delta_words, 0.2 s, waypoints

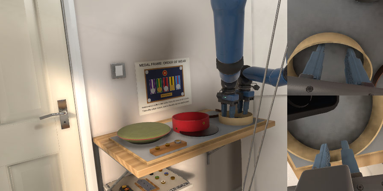R 529 329 1242, -7 100 6, -51 -9 86, 24. L 424 329 1179, -2 100 9, -51 -9 86, 38. Base. Camera 383, -1 15 99, 100 9 0

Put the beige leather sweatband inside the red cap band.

R right 3 down 5 away 2 tipaway 0 L left 2 down 5 near 2 tipaway 0 B500500500
